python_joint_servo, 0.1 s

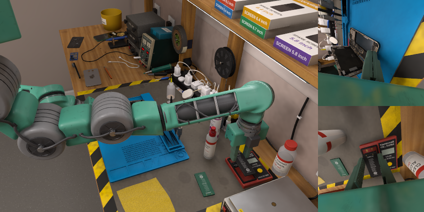R joints 29 32 52 15 138 123 -140, 550 -540 45, 0 0 -100, 93 -36 0, 35. L joints -61 -54 73 80 129 73 112, 326 -130 13, 67 -30 -67, -62 27 -74, 0. Torso joints 382. Base. Camera -8 -825 713, 49 61 -63, 78 -62 1
right.servo_j([0.506, 0.559, 0.907, 0.259, 2.405, 2.138, -2.444])
right.gripper.move(0.035)
left.servo_j([-1.065, -0.941, 1.283, 1.403, 2.259, 1.281, 1.952])
left.gripper.move(0.000)
torso.move(0.382)
base.move(0.000, 0.000, 0.000)

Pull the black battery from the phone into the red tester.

right.servo_j([0.505, 0.558, 0.909, 0.261, 2.404, 2.139, -2.443])
right.gripper.move(0.026)
left.servo_j([-1.062, -0.933, 1.273, 1.387, 2.268, 1.273, 1.957])
